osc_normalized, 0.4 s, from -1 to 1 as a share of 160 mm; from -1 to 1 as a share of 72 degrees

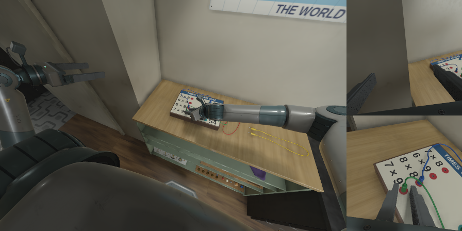R 601 135 877, 39 59 -71, 84 -54 2, 25. L 418 562 1173, 91 -22 -36, -22 -97 4, 128. Base. Camera 122 33 1471, 55 24 -80, 40 -92 0

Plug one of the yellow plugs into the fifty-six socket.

[-0.050, -0.373, 0.239, 0.091, 0.182, -0.167, 0.40, -0.002, -0.001, 0.001, 0.000, 0.000, 0.000, -1.00, 0.000, 0.000, 0.000]
